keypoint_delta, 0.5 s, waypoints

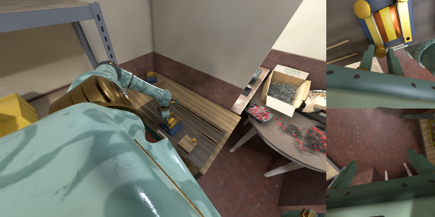R 395 461 -64, 1 100 0, -51 1 86, 110. L 7 622 462, 1 100 1, 21 0 -98, 29. Base. Head 60 48. Camera 1547, 0 74 67, 100 0 0

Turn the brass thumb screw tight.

R500500500499501500499499500 L500499499541499538457500463 B500500500 E499500
